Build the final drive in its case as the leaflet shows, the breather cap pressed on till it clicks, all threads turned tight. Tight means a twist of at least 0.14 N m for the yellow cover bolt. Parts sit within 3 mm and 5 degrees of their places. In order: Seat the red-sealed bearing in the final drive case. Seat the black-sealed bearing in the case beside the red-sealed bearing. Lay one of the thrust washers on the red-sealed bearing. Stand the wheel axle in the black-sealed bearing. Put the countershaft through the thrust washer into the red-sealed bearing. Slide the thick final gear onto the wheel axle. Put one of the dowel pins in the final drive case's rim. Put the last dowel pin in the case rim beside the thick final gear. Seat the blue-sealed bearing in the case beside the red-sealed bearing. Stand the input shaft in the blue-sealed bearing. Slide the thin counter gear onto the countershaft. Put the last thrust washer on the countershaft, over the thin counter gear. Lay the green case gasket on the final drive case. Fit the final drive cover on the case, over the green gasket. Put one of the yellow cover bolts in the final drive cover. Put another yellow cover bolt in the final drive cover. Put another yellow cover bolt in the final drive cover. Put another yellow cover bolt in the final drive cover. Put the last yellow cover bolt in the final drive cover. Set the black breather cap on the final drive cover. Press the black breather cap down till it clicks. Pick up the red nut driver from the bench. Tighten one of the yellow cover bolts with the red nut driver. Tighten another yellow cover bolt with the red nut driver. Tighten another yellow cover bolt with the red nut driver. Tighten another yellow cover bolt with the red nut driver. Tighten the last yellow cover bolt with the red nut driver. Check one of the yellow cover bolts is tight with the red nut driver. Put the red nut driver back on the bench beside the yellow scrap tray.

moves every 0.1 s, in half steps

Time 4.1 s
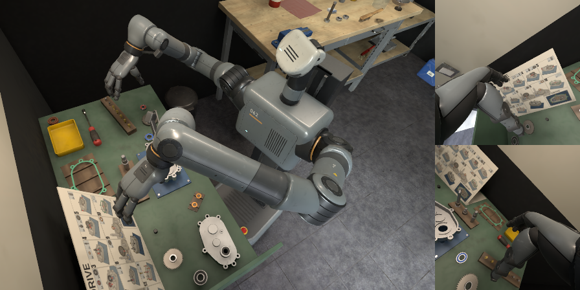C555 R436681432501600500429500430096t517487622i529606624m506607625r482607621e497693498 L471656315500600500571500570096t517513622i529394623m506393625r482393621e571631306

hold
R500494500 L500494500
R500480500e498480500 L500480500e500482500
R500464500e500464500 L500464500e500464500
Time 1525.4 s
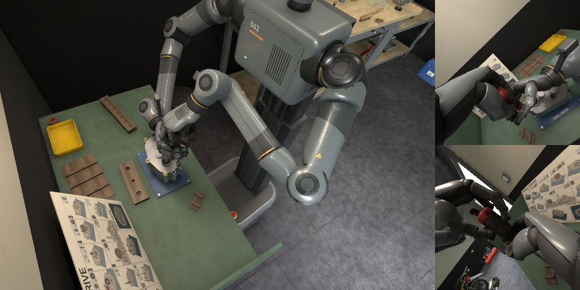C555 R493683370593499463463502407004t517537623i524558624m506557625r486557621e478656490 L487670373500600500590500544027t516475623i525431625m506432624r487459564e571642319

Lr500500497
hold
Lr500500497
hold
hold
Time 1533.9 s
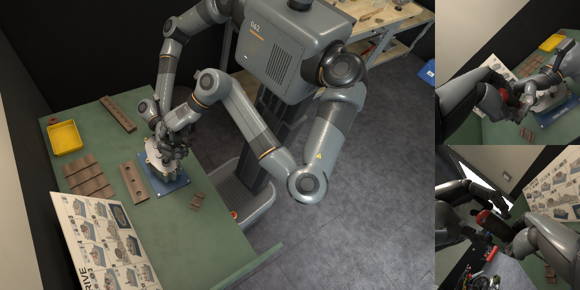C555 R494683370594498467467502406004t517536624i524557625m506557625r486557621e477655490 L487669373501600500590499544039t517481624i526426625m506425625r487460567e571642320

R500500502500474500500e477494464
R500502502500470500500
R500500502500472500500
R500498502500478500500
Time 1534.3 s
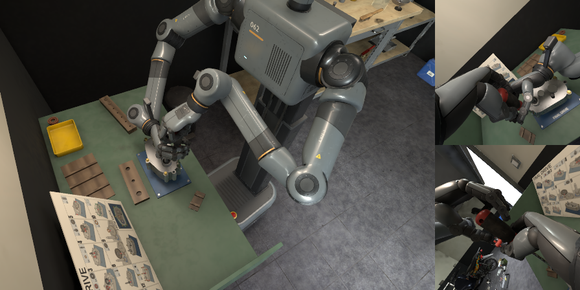C555 R494683371599498486486502401004t517536624i524557625m506557625r486557621e472653481 L487669373501600500590499544039t517481624i526426625m506425625r487460567e571642320

R502500502500488500500
hold
hold
hold
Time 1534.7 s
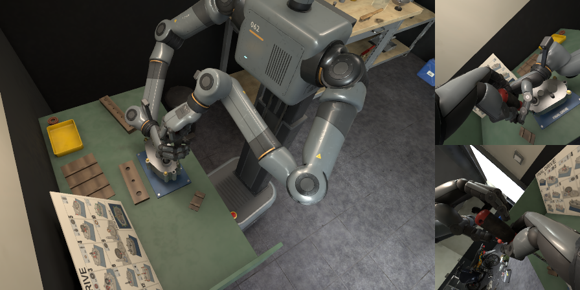C555 R494683372599498490490501401004t517536624i524557625m506557625r486557621e471653479 L487669373501600500590499544039t517481624i526426625m506425625r487460567e571642320

hold
hold
L498500500500510500500t500497500i500504500m500503500
L498500500500524500500t500491500i499509500m500509500
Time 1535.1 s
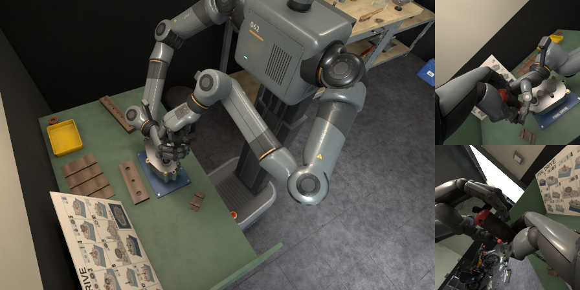C555 R494683372599498490490501401004t517536624i524557625m506557625r486557621e471653479 L487670373501600500592499539036t517480624i526428625m506427625r487460567e571642319

L500500498500544500500t500488500i499513500m500512500
L502498498502560500500t500488500i499507500m500512500e542468469
L502498498502566500500t500497499i500502499m500502499r500500499
L500500498502568502500t500490497i500503498m500503497r500500498
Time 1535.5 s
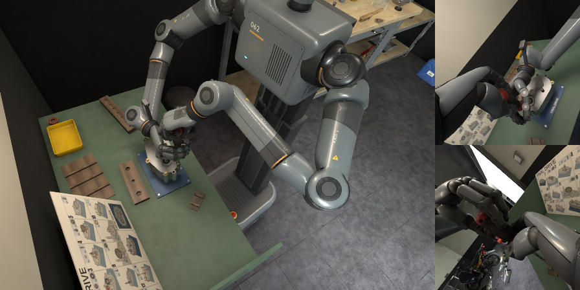C555 R494683372599498490490501401004t517536624i524557625m506557625r486557621e471653479 L487669373501600500600499496026t518476625i525434625m506433626r487460567e579636314

L500500498502568502500t499485495i500507497m500505496r500500497
L498498500500562500500t499484495i499507498m500507497r500500497
L498498500500538500500i499507498m500509497r500500497
Lt496487496m500510497r500500497
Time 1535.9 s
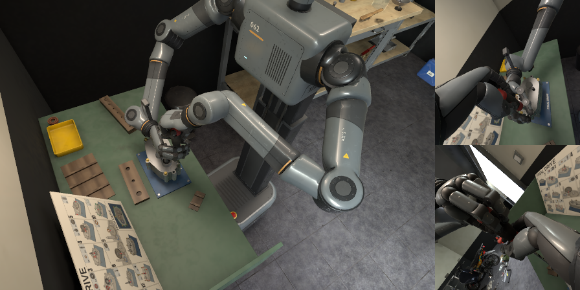C555 R494683372599498490490501401004t517536624i524557625m506557625r486557621e471653479 L487670373501600500592499462022t522472623i525436624m506432625r487459563e582630311

L500496498502504500500t494487497r500500497
L500496500r500500497
hold
Lt500487496i500505499r500499497
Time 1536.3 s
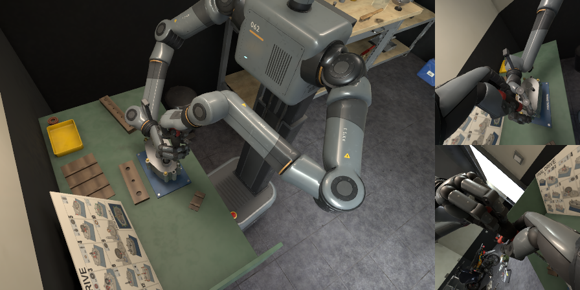C555 R494683372599498490490502401004t517536624i524557625m506557625r486557621e471653479 L487669373500600501592500461016t518470623i525441623m506433625r487459560e582629310

Lt501491498m500507498r500500498
Lt500497499i500501500m500503499r500500501
Lt499500500i500499500m500500499
Lt499500500i500498500m500499500
Lt499501500i500498500m500499500
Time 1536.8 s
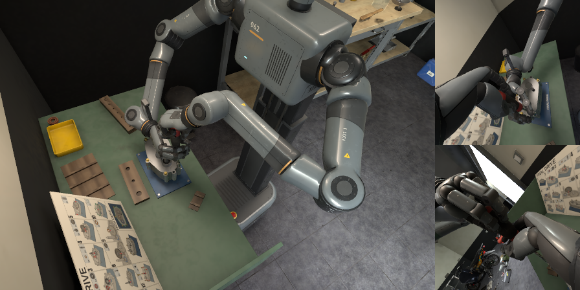C555 R494683372599498490490502401004t517536624i524557625m506557625r486557621e471653479 L487669373500600501592500461021t518472623i525439623m506430625r487459560e582629310

Lt499501500i500497500m500499500
L500502500t499505499i501492500m500496499r500500501
Lt499510500i501488501m500492499r500501503
Lt498511500i501489501m500492499r500501505
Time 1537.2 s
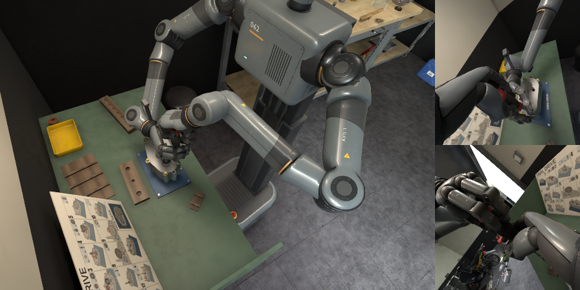C555 R494683372599498490490501401004t517536624i524557625m506557625r486557621e471653479 L487669373501600501592500461036t517479623i526429624m506424624r487460562e582629310

Lt499507500m500497500
Lt500502500m500501500r500500503
Li500498500
hold
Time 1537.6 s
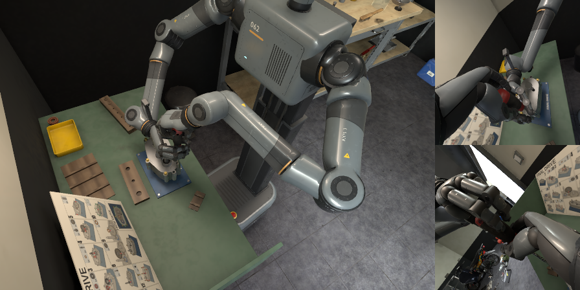C555 R494683372599498490490501401004t517536624i524557625m506557625r486557621e471653479 L487669373501600501592500461043t517483623i526425624m506423624r487460566e582629310

Lr500500501
hold
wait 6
L500500500498472500500
L500500500498442500500
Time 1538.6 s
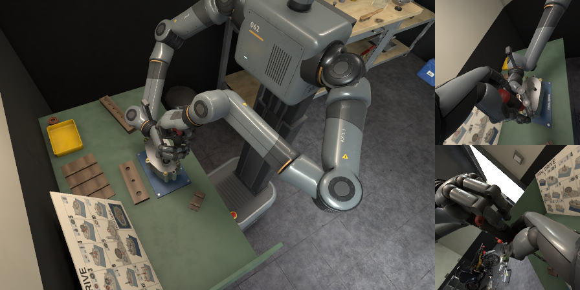C555 R494683372599498490490502401004t517536624i524557625m506557625r486557621e471653479 L487670373501600500597499474043t517483623i526424624m506424624r487460567e582630311

L502500500500430500500
L500500502500434502500
L500500502500460502500
L500500500500486500500
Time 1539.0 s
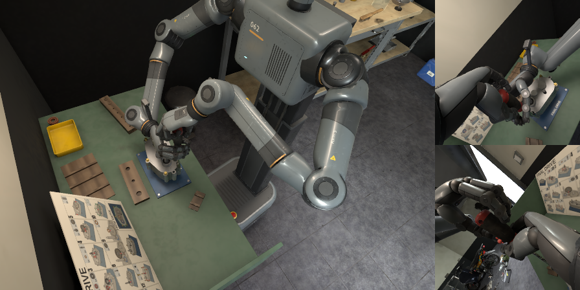C555 R494683372599498490490501401004t517536624i524557625m506557625r486557621e471653479 L487669373500600501599500511043t517483623i526424624m506424624r487460567e578637315

hold
hold
hold
hold
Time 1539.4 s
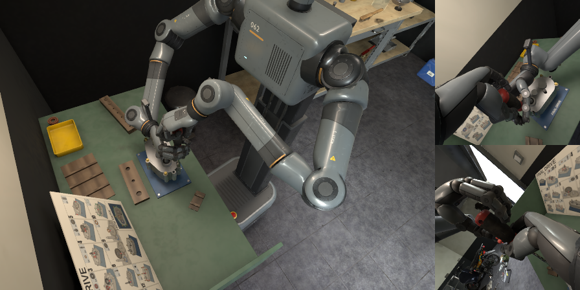C555 R494683372599498490490501401004t517536624i524557625m506557625r486557621e471653479 L487669372500600501599500512043t517483623i526424624m506424624r487460567e578637315

hold
hold
hold
L502500500500494500500t500494500i499505500m500506500
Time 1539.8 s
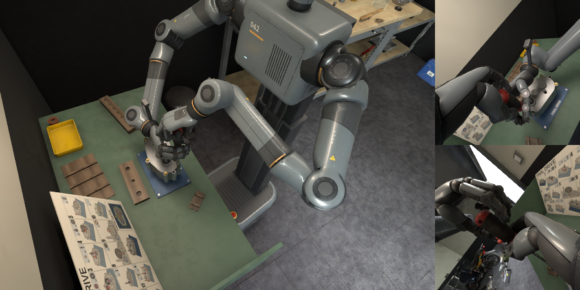C555 R494683372599498490490501401004t517536624i524557625m506557625r486557621e471653479 L487669372500600501599500512042t517483623i526424624m506424624r487460567e578637315

R500498500 L502500500500490500500t500489500i499511500m500511500
R500494500 L500496500500492500500t500489500i499511500m500512500e492492499
R500490500 L500490500t500490500i499511500m500512500e494490498
R500486500 L500484500t500499500i500499500m500500499
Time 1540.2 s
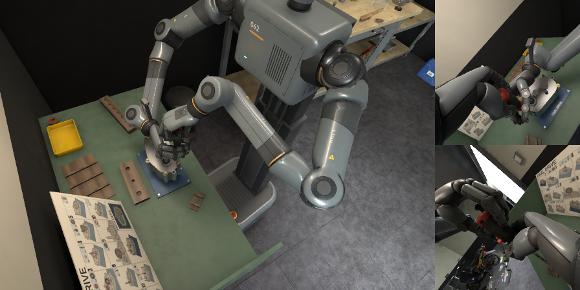C555 R494682372599498490490502401004t517536624i524557625m506557625r486557621e471652479 L487668373500600501599500517025t517476624i525434625m506435626r487460567e577637315

R500482500 L500480500t501492498i500501499m500501498r500499498
R500480500 L500478500t501486496i500502498m500502497r500500497
R500482500 L500480500t501486496i500506498m500505498
R500488500 L500486500t501485496i499509498m500509497r500500497
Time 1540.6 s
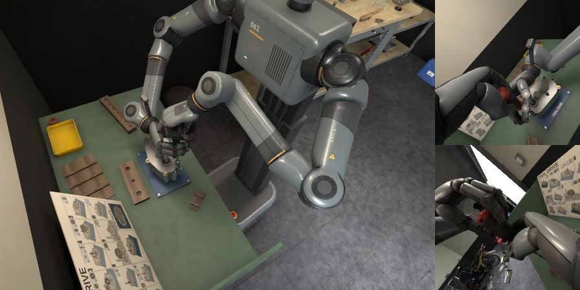C555 R494678372599498490490502401004t517536624i524557625m506557625r486557621e470651480 L487664372500600501599500517026t517474623i526431624m506432624r487460564e576636315

Lr500500497
Lr500500497
L502500500r500500497
R500500498 L500500500
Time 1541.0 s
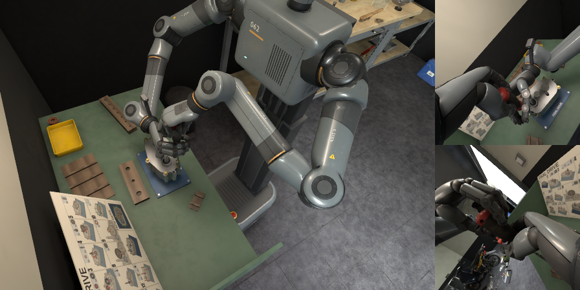C555 R494678372599498490490502401004t517536624i524557625m506557625r486557621e470651481 L487664372500600501599500517025t517474623i525432624m506432624r487460560e576635315

R497500492500502500500 L497500492502500500500r500499497
R493502483500504500500 L491498483504500502500
R488502477500508500500 L488498477504498502500
R482500475500512500500 L482498475r500499499
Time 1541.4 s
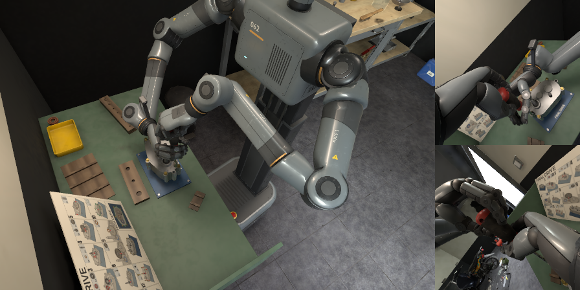C555 R492678367599498485485501401004t517536624i524557625m506557625r486557621e470652479 L485664369499600503598500517025t517474623i525432624m506432624r487459558e578635314

R474500474500514500500 L474498474
R468500476500516500500 L468498476500498500500
R457500481500518500500 L459498483r500499499
R451500488500520500500 L451498490500498500500
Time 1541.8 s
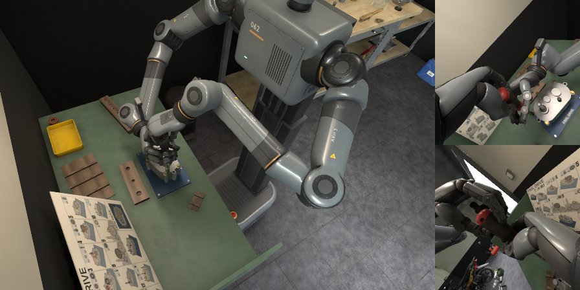C555 R483678362596498473473501404004t517536624i524557625m506557625r486557621e470653477 L477664364500600503598500518025t517474623i525432624m506432624r486458557e575634314

R448500500500520500500 L448498502
R447502512500522500500 L449500512498498502500
R450502522500522502500 L452500522498496502500
R458502529502520500500 L458500531
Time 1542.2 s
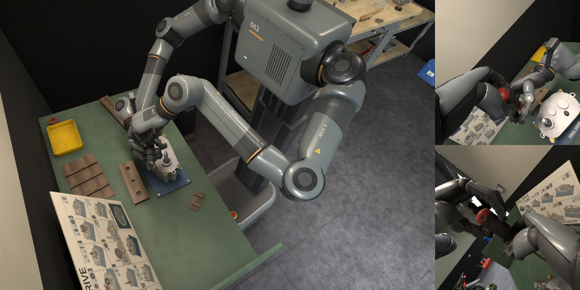C555 R472678364591499458458501409004t517536624i524557625m506557625r486557621e472653482 L466664367500600502598500521025t517474623i525432624m506432624r486457556e565634318

R468502532500518500500 L465502533e458496521
R472504532500516500500 L472504532500498500500e464496519
R478506528500514500500 L478504528e470500520
R482506525500512500500 L482504527e477502516
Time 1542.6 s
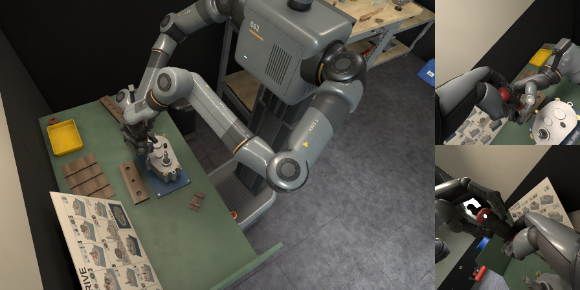C555 R466679371585499448448502415004t517536624i524557625m506557625r486557621e475652490 L460665374500600502598499521025t517474623i525432624m506432624r486457556e556634323

R489506519500510500500 L489504519e483502513
R491504513 L491502513500498502500e489502509
R496500506500502500500 L495500508
hold
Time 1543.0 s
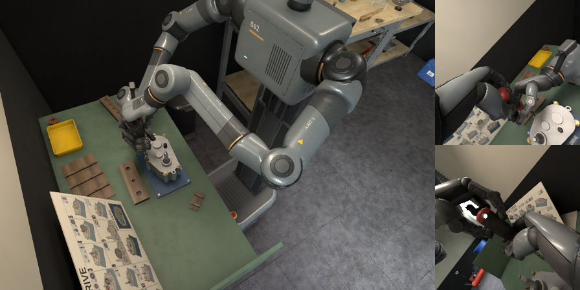C555 R464680373583499445445502417004t517536624i524557625m506557625r486557621e476652493 L458666376499600502597500522025t517474623i525432624m506432624r486457556e553634325

hold
R502500500
hold
R502502500 L500502500500500498500
L500504500
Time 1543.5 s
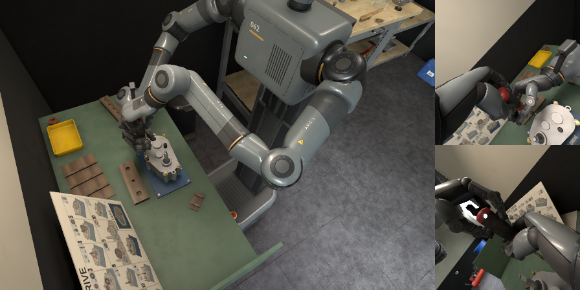C555 R464680373583499445445502417004t517536624i524557625m506557625r486557621e476653493 L458666376500600502597500522025t517474623i525432624m506432624r486457556e553634325

R500504500
R500504500 L500504500500502500500
R500504500 L502504500500508500500
R500504500 L502502500500516500500
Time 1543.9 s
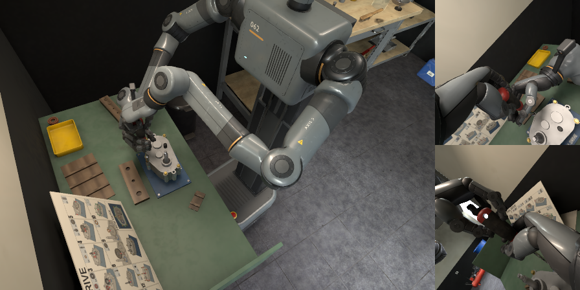C555 R464681373583499445445502417004t517536624i524557625m506557625r486557621e476653492 L458667376500600502598499520021t517472623i525434624m506434624r486457556e553634325

L500502500500524500500m500508498
R502502500 L500504498500530500500t501487497
R500504500 L502508498500534498500i499509498
L500510498500536498500
